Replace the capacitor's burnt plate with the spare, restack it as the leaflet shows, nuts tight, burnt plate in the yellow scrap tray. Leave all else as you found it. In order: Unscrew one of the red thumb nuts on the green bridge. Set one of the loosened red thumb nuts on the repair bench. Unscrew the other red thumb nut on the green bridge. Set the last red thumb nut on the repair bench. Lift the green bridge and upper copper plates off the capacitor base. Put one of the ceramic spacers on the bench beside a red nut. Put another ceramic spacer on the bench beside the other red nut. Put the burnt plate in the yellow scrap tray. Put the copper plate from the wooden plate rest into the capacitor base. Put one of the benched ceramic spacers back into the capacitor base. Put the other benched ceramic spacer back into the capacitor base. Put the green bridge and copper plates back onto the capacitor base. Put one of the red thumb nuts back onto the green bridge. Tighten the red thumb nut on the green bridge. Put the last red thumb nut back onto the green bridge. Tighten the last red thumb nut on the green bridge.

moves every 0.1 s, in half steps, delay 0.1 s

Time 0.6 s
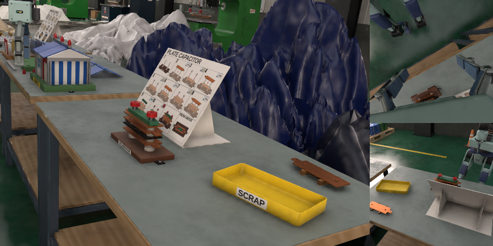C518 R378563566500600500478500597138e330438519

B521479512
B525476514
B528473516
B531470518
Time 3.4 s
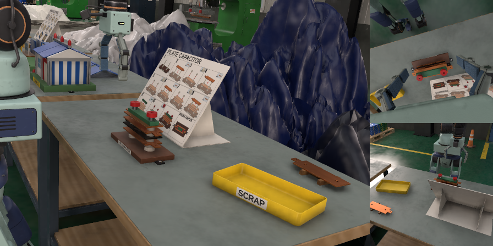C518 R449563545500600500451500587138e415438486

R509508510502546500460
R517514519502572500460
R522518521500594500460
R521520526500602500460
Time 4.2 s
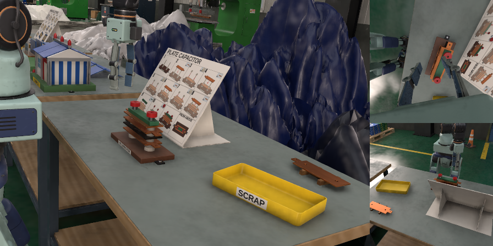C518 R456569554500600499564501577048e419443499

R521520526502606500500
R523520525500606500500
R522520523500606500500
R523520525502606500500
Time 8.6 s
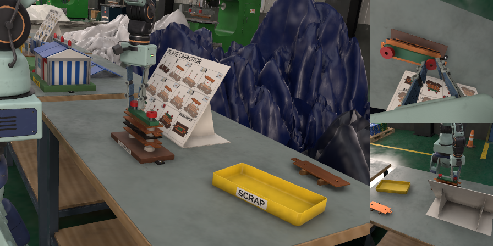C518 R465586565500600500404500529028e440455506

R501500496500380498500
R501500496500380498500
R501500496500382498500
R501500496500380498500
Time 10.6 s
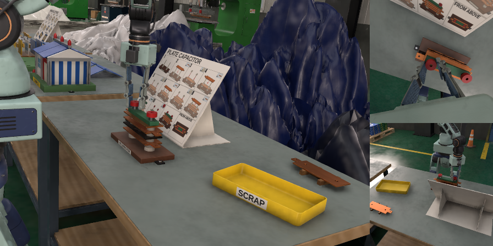C518 R465585564500600500592500461042e465467491

R498502500500508500500
R500500500500542500500
R500500500500578500500
R498500500500600500500e473480515
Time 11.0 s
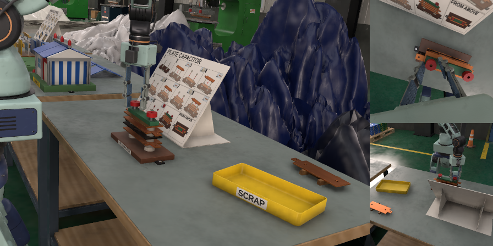C518 R465585564500600500582500443043e462464493

R500500500500610500500
R500500500500614500500
R500498500500614500500
R500500500500612500500
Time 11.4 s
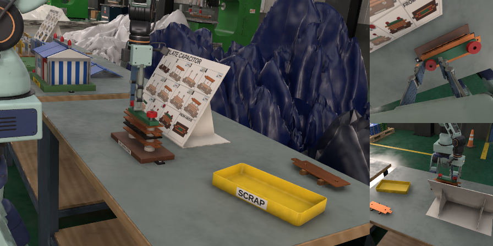C518 R465586564500600500514500401043e455460497

R500500500500614500500
R500500500500612500500
R500498500500616500500
R500498500500612500500
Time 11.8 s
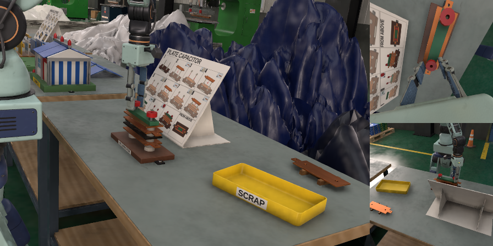C518 R465586564500600500434500425043e448457501

R500500500500614500500
R500500500500614500500
R500500500500614500500
R500500500500614500500
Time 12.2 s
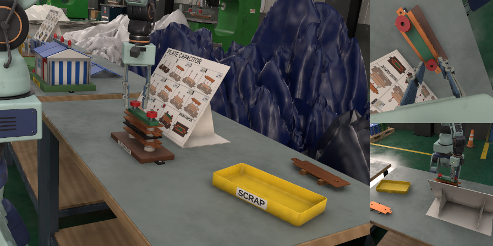C518 R465586564500600500400500500043e441455506

R498500500500614500500
R500500500500612500500
R500500500500614500500
R500500500500612500500
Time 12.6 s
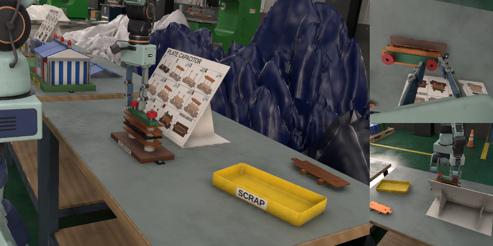C518 R465586564500600500435500576043e434454510

R500500500500612500500
R500500500500616500500
R500500500500614500500
R500500500500612500500
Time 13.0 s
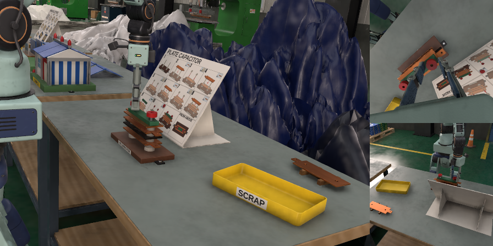C518 R465586564500600500515500599043e428454514

R500500500502614500500
R500500500502614500500
R500500500500612500500
R500500500500614500500
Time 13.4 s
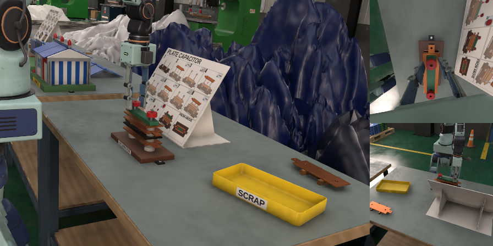C518 R465585564500600500584500554043e421455519

R500500500500612500500
R500500500500606500500
R500500500500592500500
R500500500500556500500
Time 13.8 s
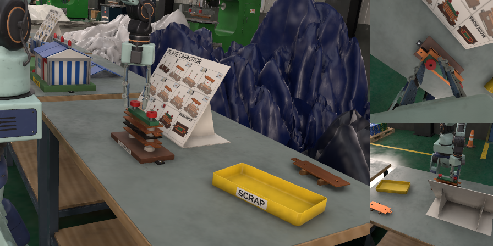C518 R465585564500600500597500476043e415456523

R500500500500520500500
hold
hold
R500500500500500500460
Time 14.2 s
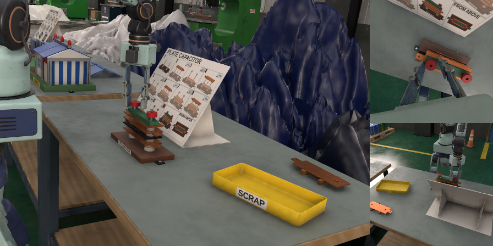C518 R465586564500600500592500460043e414457523

R500500500500500500460
R500500500500500500460
hold
hold
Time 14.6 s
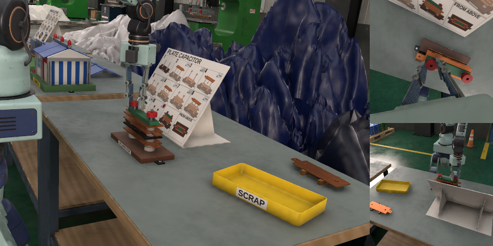C518 R465586565500600500592500460028e414457523

hold
R501500498500478500500
R501500498500440500500
R501500498500408498500
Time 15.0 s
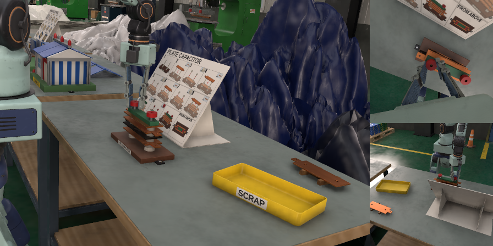C518 R465586565500600500598500480028e416456522

R501500498500392498500
R501500498500388498500
R501500498500386498500
R501500498500382498500
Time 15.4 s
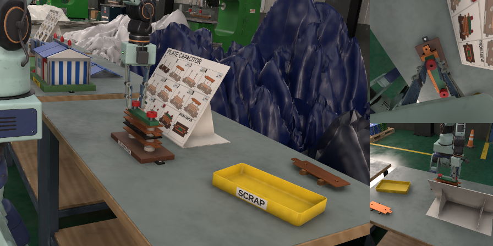C518 R465585565499600500582500557028e422454518

R501500498500382498500
R501500498500384498500
R501500498500384498500
R501500498500384498500
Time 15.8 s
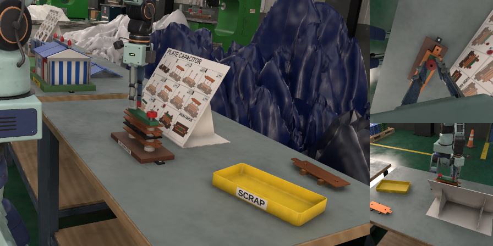C518 R465585565499600500510500600028e429454514

R501500498500386498500
R501500498500384498500e533500475
R501500498500384498500
R501500498500386498500
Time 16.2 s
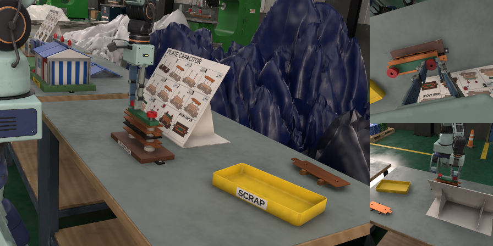C518 R465585565500600500432500573028e436454509

R501500498500384498500
R501500498500386498500
R501500498500384498500
R501500498500384498500
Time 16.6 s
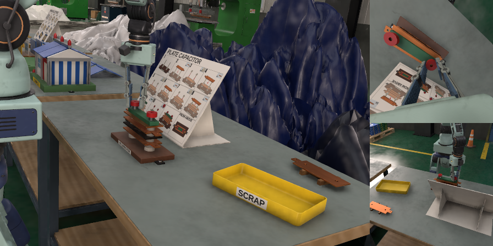C518 R465585565500600500400500497028e442455505

R501500498500384498500
R501500498500384498500
R501500498500386500500
R501500498500386500500
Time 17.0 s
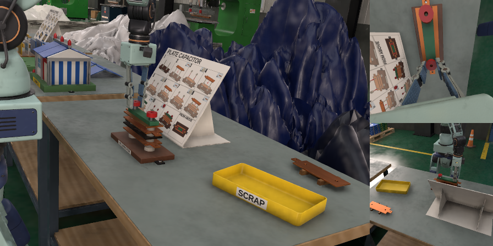C518 R465585565500600499438499422028e449457501

R501500498500386500500
R501500498500384500500
R501500498500384500500
R501500498500384500500
